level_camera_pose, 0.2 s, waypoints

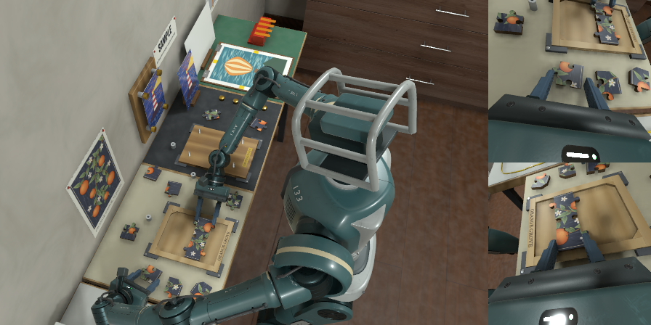R -105 1367 704, -22 61 -76, -96 0 28, 48. L -278 1371 497, 35 64 68, 89 -1 -46, 58. Base. Camera 1391, 1 83 56, 100 -2 0
R474842426478561424404500528048 L430843374535564568589499454058 B500500500

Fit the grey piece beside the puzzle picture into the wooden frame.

R474842426477561424404500529057 L430843374534564569590500456043 B499500500
